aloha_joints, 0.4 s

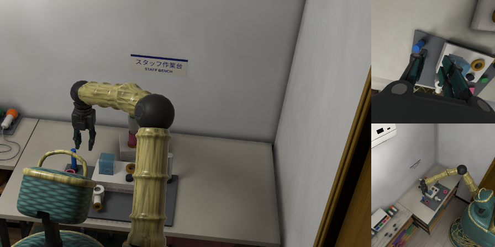R joints 142 3 35 86 -26 -65 44, 773 42 170, 0 0 -100, -7 -100 0, 38. Torso joints 443. Camera -860 -258 1481, 81 -4 -59, 1 -100 7
[2.470, 0.055, 0.616, 1.506, -0.450, -1.128, 0.760, 0.34, 0.443]

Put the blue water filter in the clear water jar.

[2.424, -0.010, 0.639, 1.424, -0.436, -1.140, 0.781, 0.34, 0.443]
